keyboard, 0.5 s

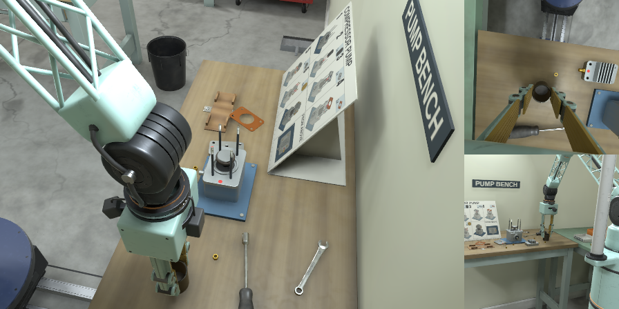R -93 673 319, 0 100 0, 20 0 98, 48. Base. Camera 725, 2 74 68, 100 -2 0

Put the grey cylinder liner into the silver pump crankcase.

> d1 r112 w3 q1 x10
